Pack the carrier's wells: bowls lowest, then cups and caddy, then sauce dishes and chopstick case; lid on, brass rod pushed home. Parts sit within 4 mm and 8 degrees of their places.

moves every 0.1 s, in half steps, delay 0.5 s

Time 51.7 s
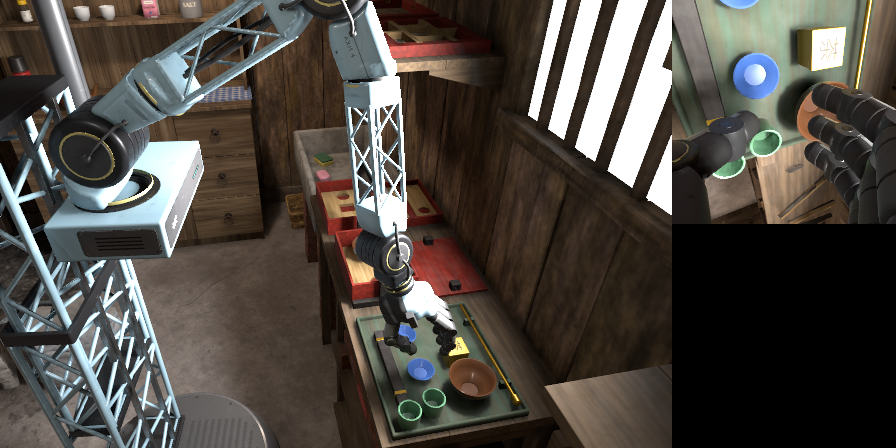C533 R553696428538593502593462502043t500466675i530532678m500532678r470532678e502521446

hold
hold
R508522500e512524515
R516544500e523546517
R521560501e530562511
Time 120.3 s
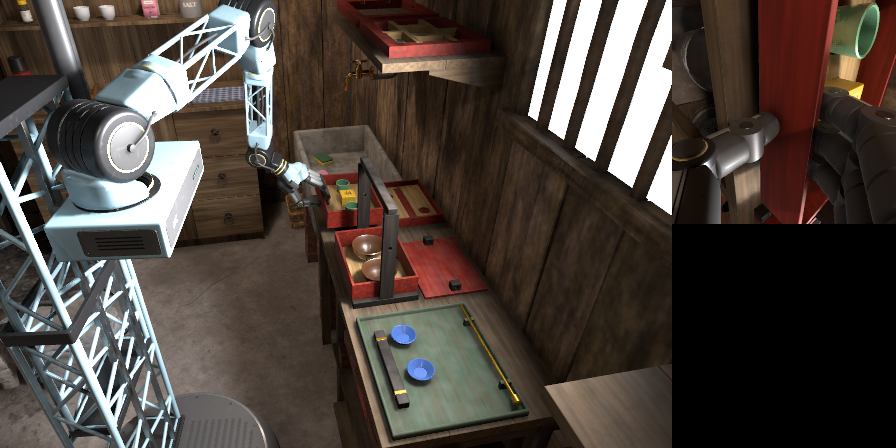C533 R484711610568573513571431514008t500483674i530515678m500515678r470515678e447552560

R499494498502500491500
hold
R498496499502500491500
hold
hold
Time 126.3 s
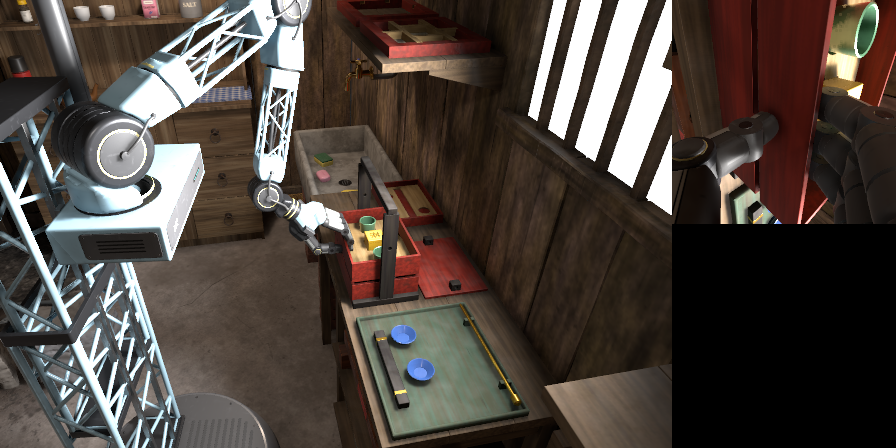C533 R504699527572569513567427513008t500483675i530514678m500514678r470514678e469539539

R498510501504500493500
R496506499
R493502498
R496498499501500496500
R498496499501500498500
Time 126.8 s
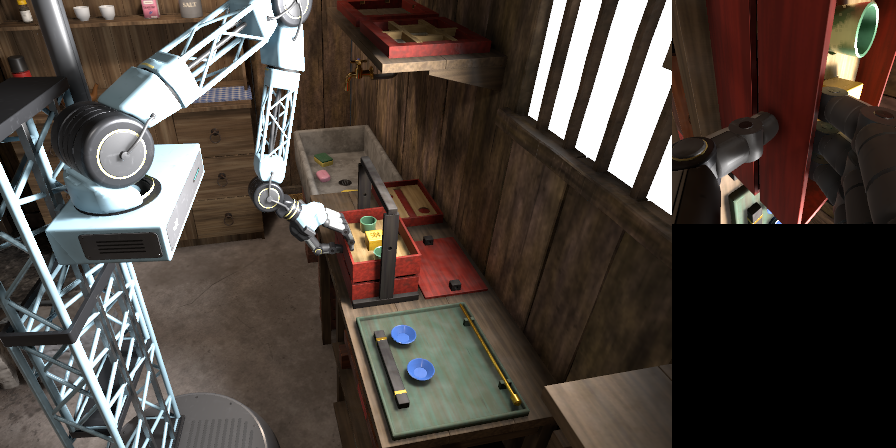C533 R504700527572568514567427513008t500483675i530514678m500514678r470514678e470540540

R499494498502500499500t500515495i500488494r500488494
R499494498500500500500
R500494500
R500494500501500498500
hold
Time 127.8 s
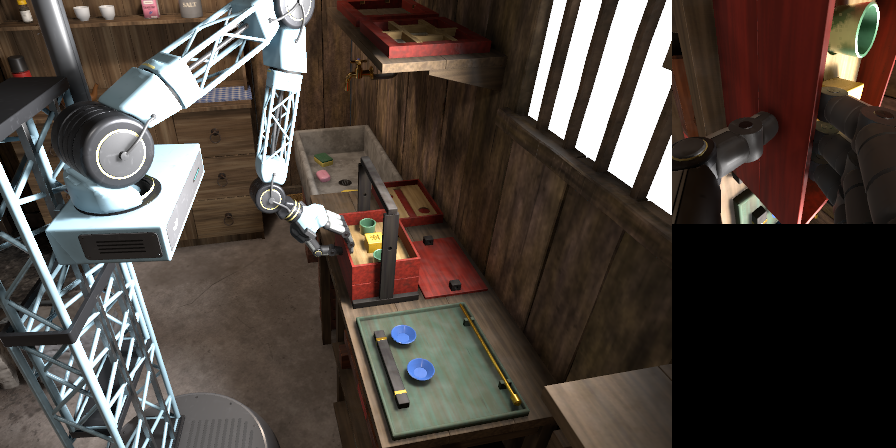C533 R504702527570570514569429513008t500483675i530514678m500514678r470514678e471540538

Rt500499500m500501500
Rt500499500i500501499m500501499r500501499
Rt500499500m500501499
Rt500495500i500505499m500505499r500505499
Rt500490501i500509500m500510500r500509500
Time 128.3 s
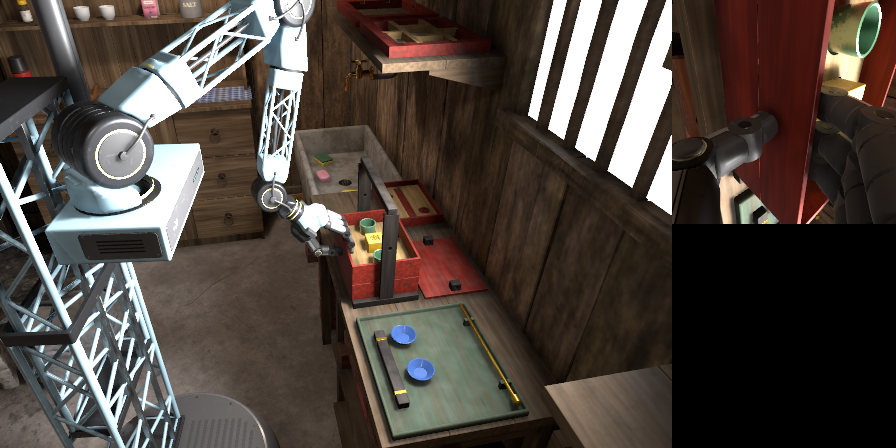C533 R504702527569571514570430513010t500482675i530515678m500515678r470515678e471539538

Rt500489501i500510500m500510500r500510500
Rt500493501i500505501m500505501r500506501
Rt500499500r500501500
Rt500502500i500499500m500499500
hold
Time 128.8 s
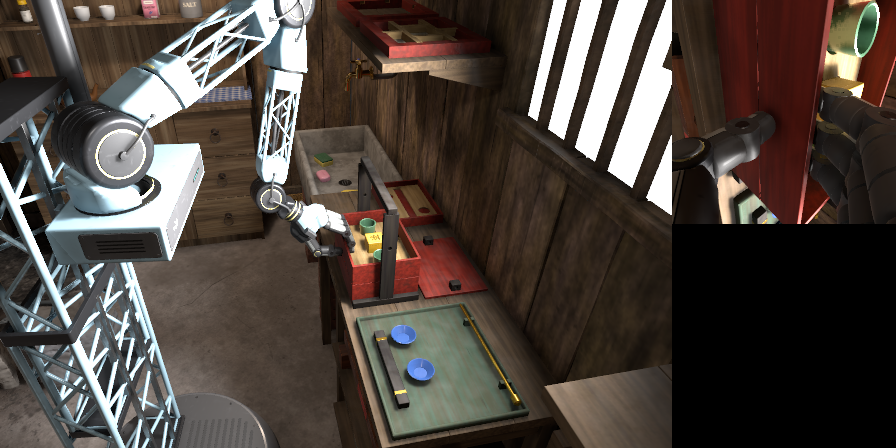C533 R504702527570570514569429513020t500477675i530520677m500520678r470520677e471540538

Rr500499500
R500488500
R500466500
R494446500
R487436497
R478444495
R474460495
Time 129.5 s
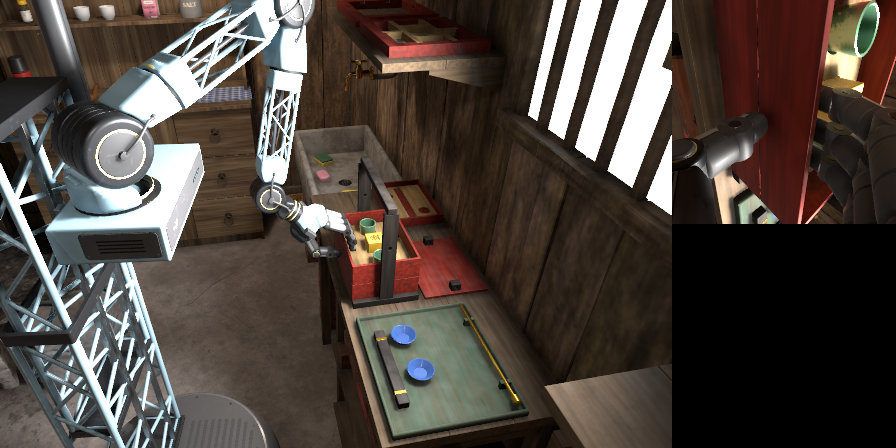C533 R504701527570570514569429513029t500473675i530525678m500525678r470525678e471539538

R476478496
R487490499
hold
hold
hold
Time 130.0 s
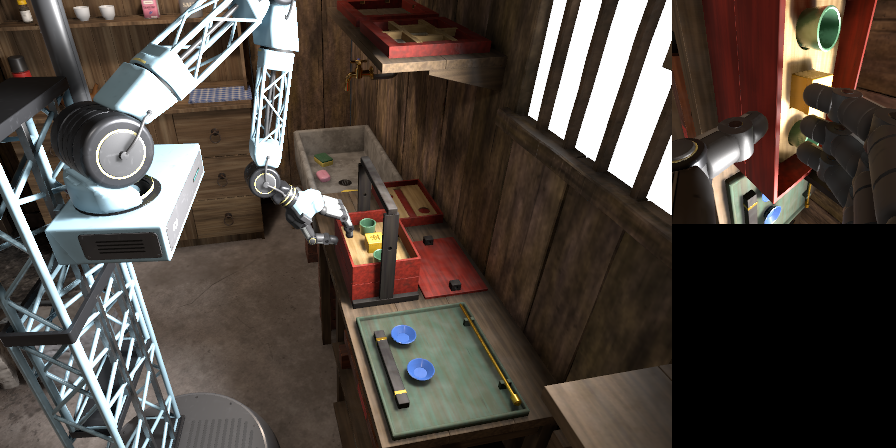C533 R500688527570570514569429513028t500473675i530525678m500525678r470524678e465525534

hold
Rt500483501i500509501m500510501r500488496
hold
Rt500483501i500509501m500510501r500488496
Rt500485500i500509500m500509500r500488495
Ri500509500m500509500r500488495
Ri500509499m500509499r500488494
Ri500509499m500509499r500489493
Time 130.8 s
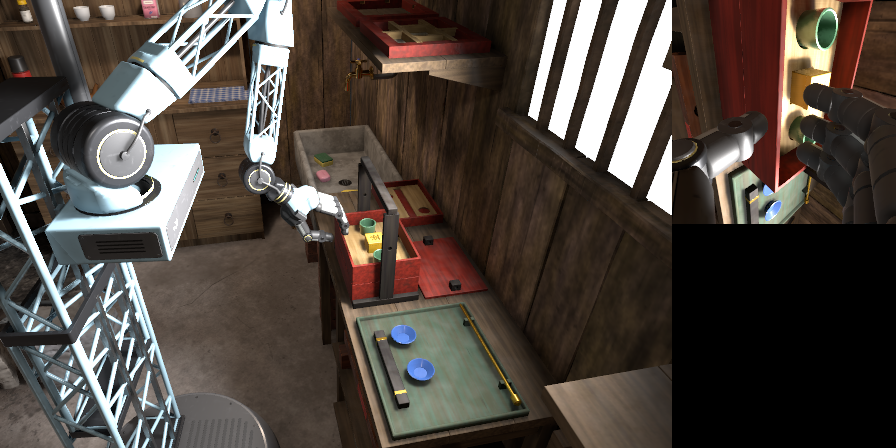C533 R498687526570570514569429513038t500468676i530528678m500529678r470519676e464524534

Rm500507499r500489493
Rm500505500r500489493
Rr500490493
Rr500490492
Rr500491492
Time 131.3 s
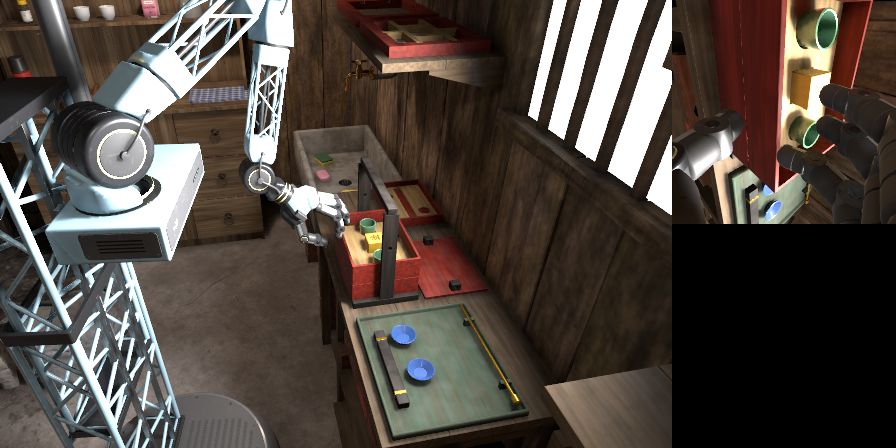C533 R498687526570570514569429513069t500450676i530541678m500542679r470502669e464524534

Rr500491492
R501502489503504503500e516500498
R507502471506510507500r500495495e532496479
R514506451511518511500r500497496
R519510433515526517500
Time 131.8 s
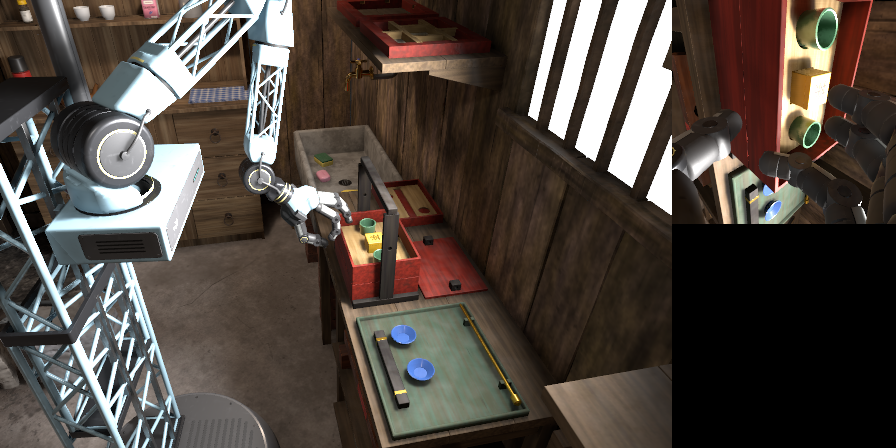C533 R498687526570570514569429513076t500449676i530546678m500548678r470486658e464524534

R521508422518530520500r500499497
R522508420518530522500r500499497
R522512420518528522500r500499497
R527512421518530520500r500499497
R529510424519530518500r500499497
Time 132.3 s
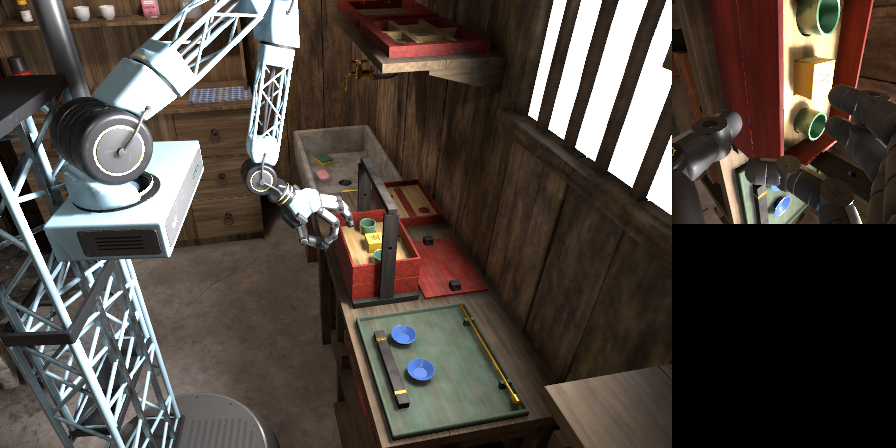C533 R500688520567573512574432503076t500449676i530546678m500548678r470478649e473523527

R534508427519530518500r500499497e547486388
R537510428521528517500r500499497e540488394
R538510432521528515500r500499497e535492391
R541510435520528513500e534494386
R547510436522528513500r500500497e524496396
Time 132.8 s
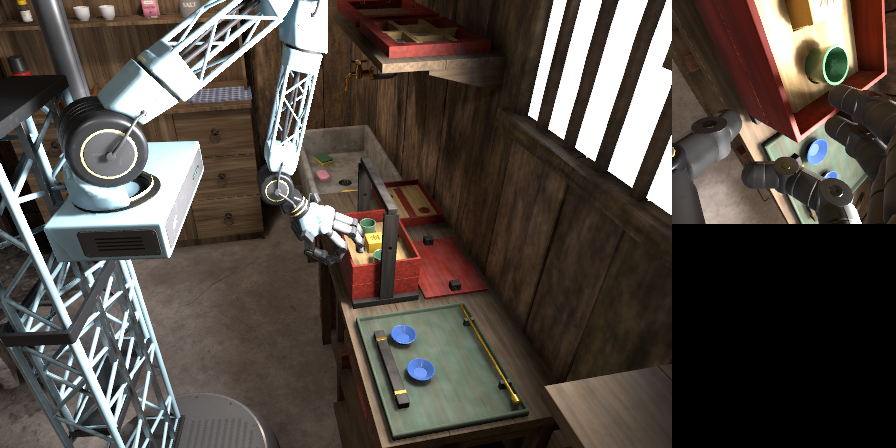C533 R506691500556583508581448472076t500449676i530546678m500548678r470477645e489520501

R552510437524528512500e518498410
R556512440524530512500r500500497e515502417
R561512440523530510500r500500497e515506417
R563512442525530510500e515510417
R562514444525530510500r500500497e513516410
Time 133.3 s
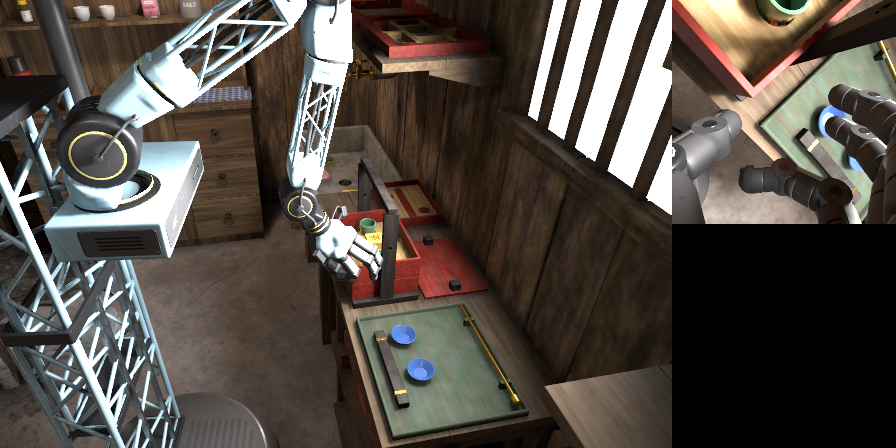C533 R515694483547588510576466445076t500449676i530547678m500548678r470475641e498518474

R560518447525528508500r500500497e515524393
R554528455520524507500r500500497e515534386
R539536469514516505500r500500497e517542409
R522536488509508502500r500500497
R508522500r500500497
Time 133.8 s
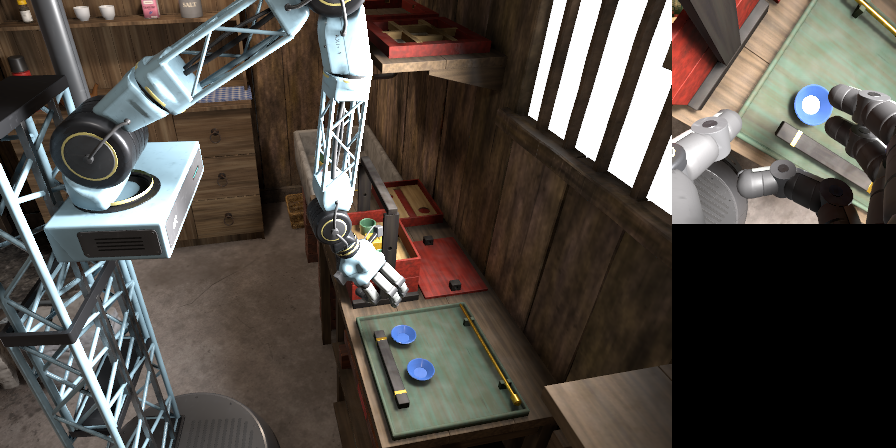C533 R530697468542589518560487421076t500449676i530547678m500548678r470475637e501519453

Rr500500497
R498500501r500500497
Rr500500497
Rr500500497
Rr500500497
